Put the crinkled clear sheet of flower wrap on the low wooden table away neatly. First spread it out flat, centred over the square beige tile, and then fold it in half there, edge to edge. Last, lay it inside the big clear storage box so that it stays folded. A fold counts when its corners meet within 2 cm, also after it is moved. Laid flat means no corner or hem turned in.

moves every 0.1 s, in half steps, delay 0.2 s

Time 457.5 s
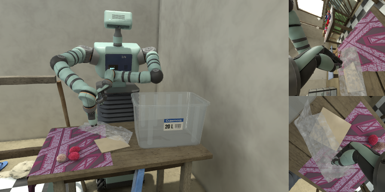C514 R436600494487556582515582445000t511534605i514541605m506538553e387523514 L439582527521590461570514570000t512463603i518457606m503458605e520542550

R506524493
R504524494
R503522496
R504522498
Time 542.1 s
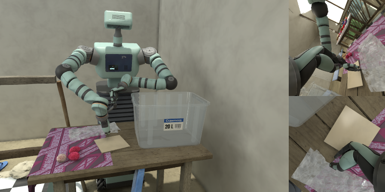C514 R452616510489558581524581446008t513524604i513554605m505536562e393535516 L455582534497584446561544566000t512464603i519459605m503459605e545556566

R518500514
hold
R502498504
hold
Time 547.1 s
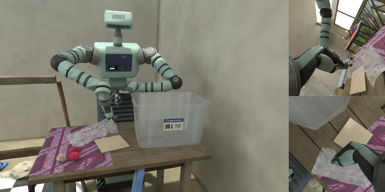C514 R452599515486560579529578445000t513535605i514544606m505537553e387521514 L460585536482572433554564554000t511465603i519460605m503459605e555556575

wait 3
R501498502501498497500 L495502494
R501498502502494495500 L488508484499500503500
R499498503507490490500 L482514475497500504500
R500498500509486487500 L478518468
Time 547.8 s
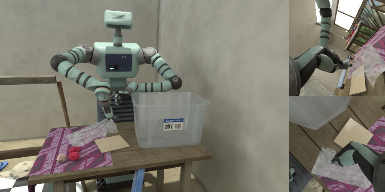C514 R452599515485560579532578447000t513535605i514544606m505537553e387522514 L459586534481571433554565554000t511465603i519460605m503459605e553557574

R500498500513484481500 L478520466496500502500
R501498502514482478500 L480518472497500504500
R499498503513482481500 L491516480497500504500e487502491
R501498502512484483500 L505516487e498498496
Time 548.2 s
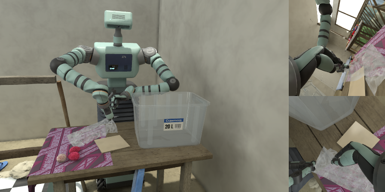C514 R452599515483555582546578457000t513535605i514544606m505537553e385526515 L455590527480570431553567553000t511465603i519460605m503459605e549559572

R501498502508490489500 L512516492497500504500e506500504
R499498503506494493500 L515516495495500504500
L514514496495500504500t500498499
R501496502 L512510497495500504500
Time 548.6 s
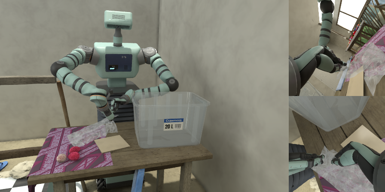C514 R452599515481550584558575469000t512535605i514544606m505537553e385531516 L456595524478567429551570551000t511465603i519460605m503459605e549560573

L511510495495500504500i500499500
L509510496495500504500
L508510494495500504500t500496499i500501499m500503499
L507510492494500505500t501493499i500503499
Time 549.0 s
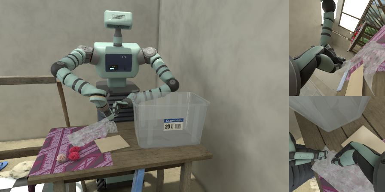C514 R452599515481550584559575469000t512535605i514544606m505537553e385531516 L458598522476564427548573548000t511465602i519460605m503459605e550561575

L506510493494500505500t501492499i499503499
L505508496495500504500
hold
Lt502493498
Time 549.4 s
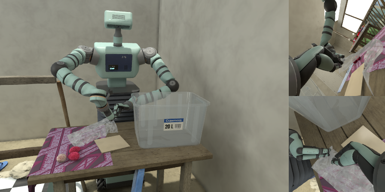C514 R452599515481550584559575469000t512535605i514545606m505537553e385531516 L459600521473560425546577545000t511463603i519459605m503460605e549563576

Lm501503498
Li499505498
Lt502493498
Lt502493498
hold
L501500497498500501500
L500504496495500504500
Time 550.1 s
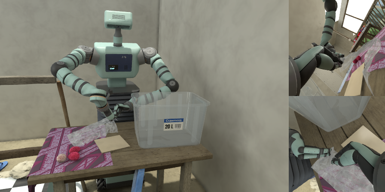C514 R452599515481550584559575469000t512535605i514545606m505537553e385531516 L460600521473560425545577545000t511462604i519458605m503459605e549563576

L497506495494500507500
L497506495495500504500
L497504495495500504500
L497504495494500505500
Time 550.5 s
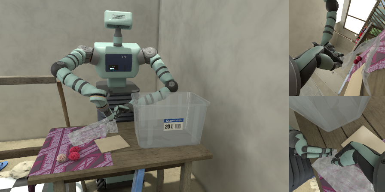C514 R452599515481550584559575469000t512535605i514545606m505537553e385531516 L459602519471557423543580543000t511462604i519458605m503459605e548564577

L497504495494500505500
L497502495495500504500
hold
hold
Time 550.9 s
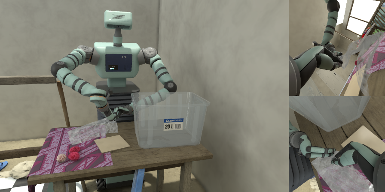C514 R452599515481550584559575469000t512535605i514545606m505537553e385531516 L459603517469552421540583539000t511462604i519458605m503459605e546566577

hold
hold
hold
hold
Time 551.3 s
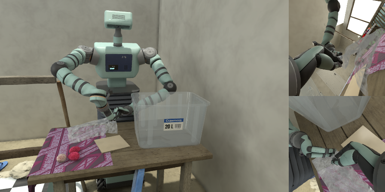C514 R452599515481550584559575469000t512535605i514545606m505537553e385531516 L459603517469552420540583539000t511462604i519458605m503459605e546566577

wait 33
L503494505502500499500
L505492511505500496500e508490494
L509490514505500496500e513486494
L509488515506500495500
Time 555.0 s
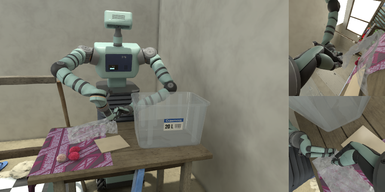C514 R452599515481550584559575469000t512535605i514545606m505537553e385531516 L459603518470554421541582541000t511462604i519458605m503459605e547565577

L507484519507500492500
L503480521507500492500
R499496503497502504500 L499478522507500492500
R499496503496504506500 L496476524507500492500
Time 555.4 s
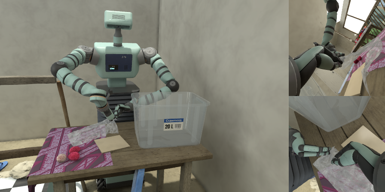C514 R452599515481550584559575469000t512535605i514545606m505537553e385531516 L461600522473559424545577545000t511461604i519458605m503459605e551562577

R499496503493508510500 L488470521507500492500
R499496503489514514500 L481468520507500492500
R499496503486518518500 L477464522507500492500
R499496503485520520500 L482462524507500492500t501499500i499502499m500500499e492490484
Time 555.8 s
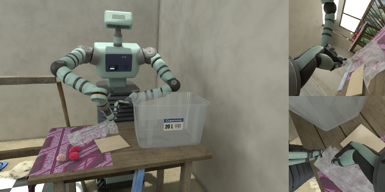C514 R452599515482553583551577461000t512535605i514545606m505537553e385528515 L458595527477566428549572549000t511461604i519458605m503459605e551561576

R499496503485518520500 L501462530507500492500t501500500e507484490
R499496503488514517500 L516462534506500493500i499502499e521482503
R501496502492510511500 L520470528505500496500t501499499e521486508
R501496502494506507500 L514480520t501498499e515490504
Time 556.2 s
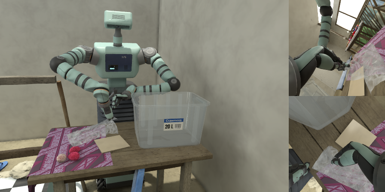C514 R452599515485559579533578448000t513535605i514545606m505537553e386523514 L458587533481571432553566553000t511462604i518457606m503458605e553558575

Li500503499
hold
hold
R499496503
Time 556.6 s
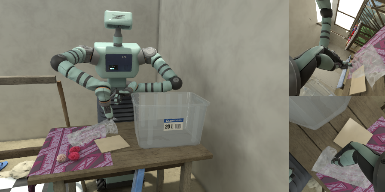C514 R452599515485561578529578445000t513535605i514545606m505537553e387522514 L460585535481572433554565554000t511462604i519457606m503458605e555557576

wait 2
L501496502i500502499
R501496502500502500500
R500494500500504500500 Lt500499499
R499488498500508500500 L499498503
R501480497499514498500
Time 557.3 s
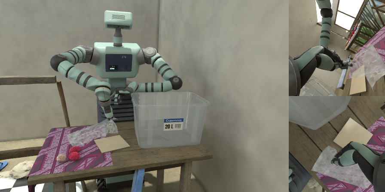C514 R452599515486560578529578445000t513535605i514545606m505537553e387521514 L460585535481572433554565554000t512462604i519457605m503458605e555557576

R504474494499518498500
R505470491499520498500
R506470489498522496500
R507474486500524496500
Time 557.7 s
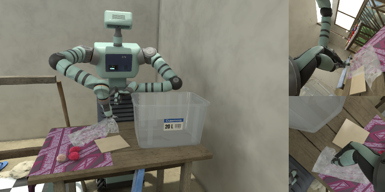C514 R453595514495561579523578442000t513535605i514545606m505537553e384518514 L460585536481571433554565554000t511462603i519458605m503458605e555557576

R508478485501524497500
R509482482499522498500
R511484482498522496500
R514488478498524496500
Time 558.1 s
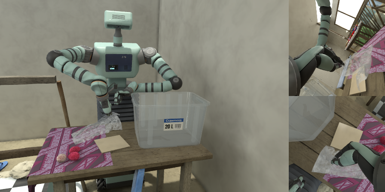C514 R455590510511561579515577438000t513535605i514544606m505537553e382515514 L460585535481572433554565554000t511462603i519458605m503458605e555557576

R514490478499524498500
R514490478499522498500
R513492481498520496500
R509494487499516498500
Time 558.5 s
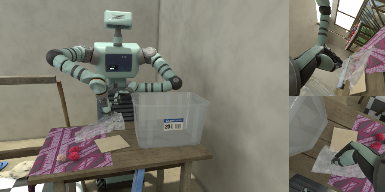C514 R459588505526561575505577436000t513535605i514544606m505537553e382515514 L460585535481572433554565554000t511462603i519458605m503458605e555557576

R506494493499510498500
R503496496
hold
hold
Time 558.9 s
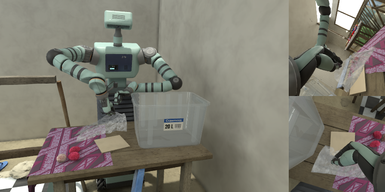C514 R461587502534561572500576435000t513535605i514544606m505537553e382514514 L460585535481572433554565554000t511462603i519458605m503458605e555557576

hold
hold
hold
R504500494498502501500e513498499
R508504485498504501500
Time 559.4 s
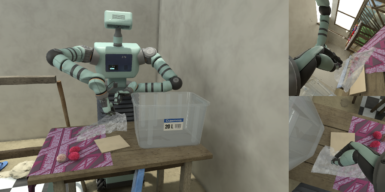C514 R461587501534561572500576435000t513535605i514544606m505537553e382515514 L460585535481572433554565554000t511462603i519458605m503458605e555557576

R516508473497508499500
R519516460496512497500
R521524459495510498500
R521530466495508498500
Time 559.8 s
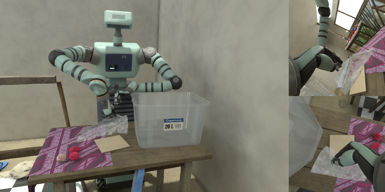C514 R464589496537562569497575434000t513535605i514544606m505537553e385515514 L460585536481571433554565554000t511462603i519458605m503458605e555557576

R518536476
R513542485497500499500
R510544493497496499500
R508544498500494500500
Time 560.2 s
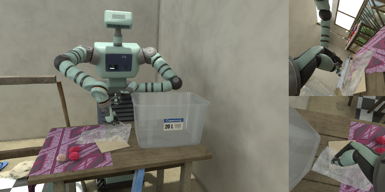C514 R468599489541563566495574433000t513535605i514544606m505537553e393524514 L460585535481572433554565554000t511462603i519458605m503458605e555557576

R506536499500494500500
R504530500498496501500
R505528502498496501500
R504526503500496500500
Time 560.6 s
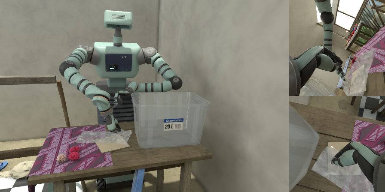C514 R470607488538562568498574433000t513535605i514544606m505537553e397530515 L460585535481572433554565554000t511462603i519458605m503458605e555557576

R504526503499496498500 Li500501500
R504526503497496499500
R502520504498496501500
R502516504
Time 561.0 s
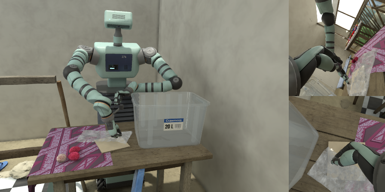C514 R471614488536563569501574433000t513535605i514544606m505537553e402536517 L460585535481572433554565554000t511462603i520457606m503458605e555557576

R501508502
hold
Li499502499
hold
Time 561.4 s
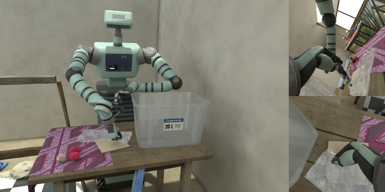C514 R471617488535563570501574433000t512535605i514544606m505537553e404538518 L460585535481571433554565554000t511462603i520457606m503458605e555557576

hold
hold
hold
R499494503
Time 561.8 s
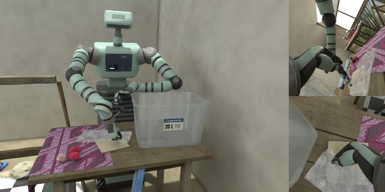C514 R471617488535563569501574433000t512535605i514544606m505537553e404538518 L460585536481571433554565554000t511463603i519457605m503458605e555557576

hold
hold
hold
R501494502499496498500
R502492499499492498500
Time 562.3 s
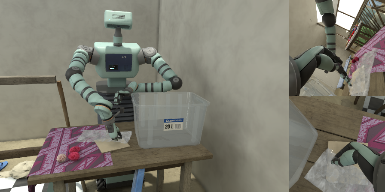C514 R471617488535563569501574433000t512535605i514544606m505537553e404538518 L460585536481571433554565554000t511463603i519457605m503458605e555557576

R505488497498488496500
R508486498498484496500
R508494498496484497500
R508502498496484497500
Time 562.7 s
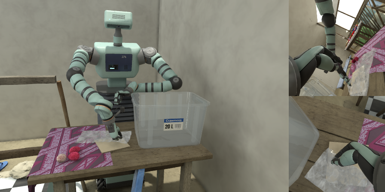C514 R472615487531563571508573432000t512535605i514544606m505537553e406539518 L460585535481572433554565554000t511463603i519457605m503458605e555557576

R506504499496486497500
R504504503497492499500
R502500504499496498500
hold
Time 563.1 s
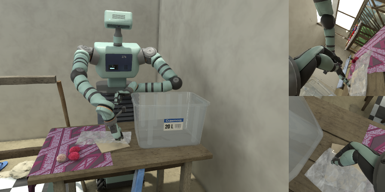C514 R473616487524564573517572432000t512535605i514544606m505537553e411541520 L460585535481572433554565554000t511463603i519457605m503458605e555557576

hold
hold
R496496506
R493494510t501506498i501494498m500500502
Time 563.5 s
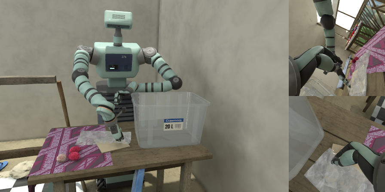C514 R474617487524564573518571432000t512535605i514544606m505537553e411541520 L460585536481571433554565554000t511463603i519457605m503458605e555557576

Rt501496499i500503499m500499506
R498494505t501490499i499509499m500499507
Rt500489499i498511499m500500505
Rm500500504
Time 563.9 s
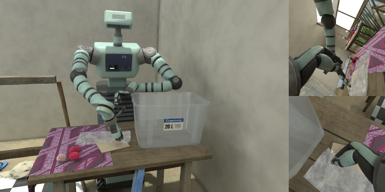C514 R473616488524564573518571432000t513532604i514547605m505536558e409541519 L460585536481571433554565554000t511463603i519457605m503458605e555557576

R500496496498500501500t500496500i500504500m500500502 Lt500499499
R500494487496500500500i500501501m500500502
R503494479495500498500
R503494472495500498500
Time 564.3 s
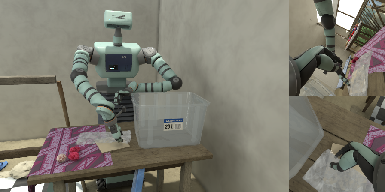C514 R473616486524565572518570431010t513524604i513555605m505537562e411541520 L460585535481572433554565554000t511463603i519458605m503458605e555557576

R498486472493500499500i500499500 Lt500499500
R496478473490500498500
R493476481
R493480490495500498500
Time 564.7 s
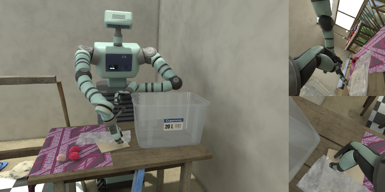C514 R473614479525568569519567428010t513523604i513555606m505537562e416540521 L460585535481571433554565554000t511463603i519458605m503458605e555557576

R496486495
hold
hold
hold
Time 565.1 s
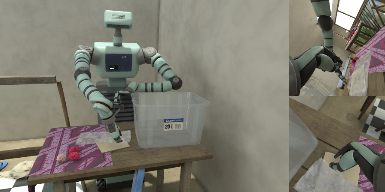C514 R473612477525569568519565426009t513523604i513555606m505537562e415539520 L460585536481572433554565554000t511463603i519458605m503458605e555557576

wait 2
R497494508
hold
Lm500502500
hold
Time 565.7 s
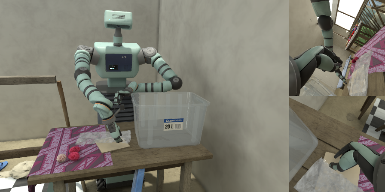C514 R473612477525569568519565426009t513523604i513555606m505537562e414539520 L460585536481571433554565554000t511463603i519458605m503458605e555557576

hold
R487490506501500502500 Lm500501499
R474484506503500505500e477486489
R454474506506498508500e462476485
R436466505507498510500e449472484
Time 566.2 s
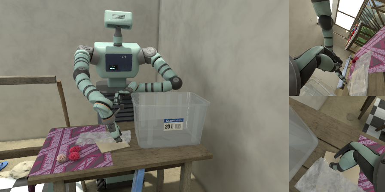C514 R471611477524569568519566427009t513523604i513555606m505537562e411537518 L460585536481571433554565554000t511463603i519458605m503458605e555557576

R427462505507498510500
R430462506508498512500
R448470507507498510500
R469480504505498506500
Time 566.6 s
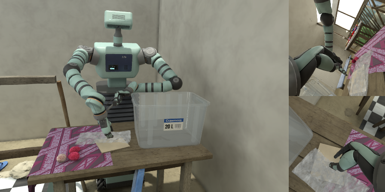C514 R457605478518567571514570430009t513523604i513555606m505537562e398530515 L460585535481571433554565554000t511463603i519458605m503458605e555557576

R486490502
R495494503
hold
hold
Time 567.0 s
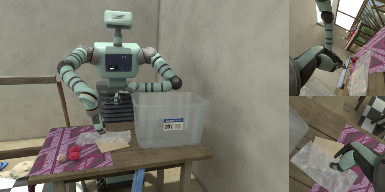C514 R451602478515566573512573432009t513523604i513555606m505537562e395529515 L460585535481572433554565554000t511463603i519458605m503458605e555557576

hold
hold
R501498502
R503498501
hold
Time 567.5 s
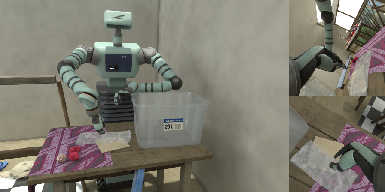C514 R451602478515566574512573432009t513523604i513555606m505537562e395529515 L460585535481572433554565554000t511463603i519458605m503458605e555557576

hold
hold
R486496504
R472496506500498500500
R451496509501498502500
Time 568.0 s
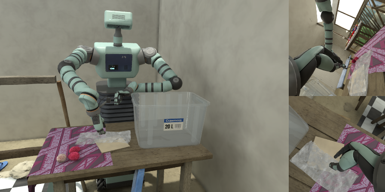C514 R451602478515566574512573432009t513523604i513555606m505537562e394529515 L460585535481572433554565554000t511463603i519458605m503458605e555557576

R430496511501498502500
R416496513501496502500
R407496515502496504500
R405496514502498504500e442486512
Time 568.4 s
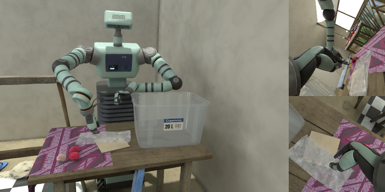C514 R439602480513566574512573433009t513523604i513555606m505537562e382527516 L460585535481571433554565554000t511463603i519458605m503458605e555557576

R405496514502496504500
R412496515504496503500
R424496513504498503500 Lt500498500
R445496510502498504500 Li499502500
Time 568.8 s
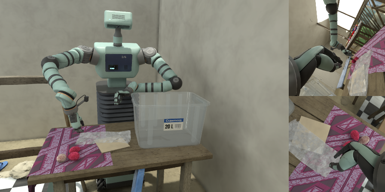C514 R418602483510566575512574434009t513523604i513555606m505537562e368524520 L460585535481571433554565554000t511463603i519458605m503458605e555557576

R468496506
R486498504 Li499503499
hold
R501496502
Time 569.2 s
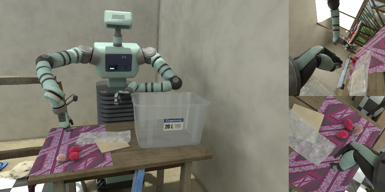C514 R407602484508565576512575435009t513523604i513555606m505537562e363523522 L460585535481572433554565554000t511463603i519457606m503458605e555557576

hold
L501496502
L502488495501500497500
L502478486502500495500t500499499i500502499
L503464470503498492500
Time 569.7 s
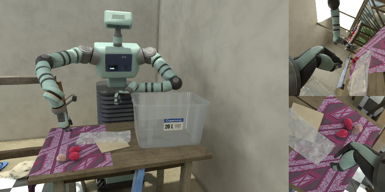C514 R407602484508565576512575435009t513523604i513555606m505537562e363523522 L460584535482572433554564554000t511463603i519458605m503458605e555557575

L505448454501498488500
L505434440502498486500e495432447
L505424431505496482500e493416442
L506422429505496482500e491410447
